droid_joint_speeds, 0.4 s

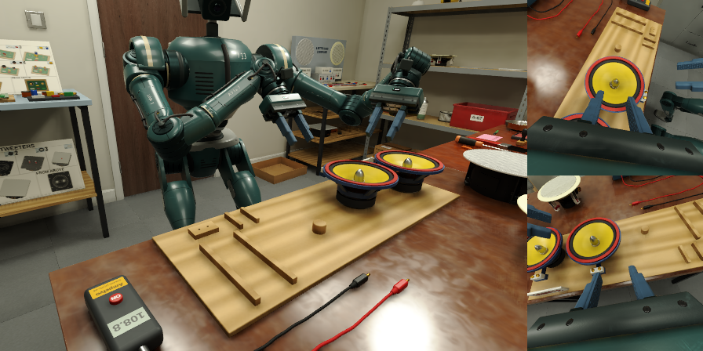R joints 62 1 -65 113 19 -110 -113, 451 70 138, 72 13 -68, 18 -98 -1, 48. L joints 59 39 -27 83 -94 95 -40, 562 218 166, 22 -63 -75, -94 -33 0, 40. Torso joints 244. Base. Camera 1054 -372 332, -81 46 -37, 48 88 4

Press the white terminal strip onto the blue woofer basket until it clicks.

done
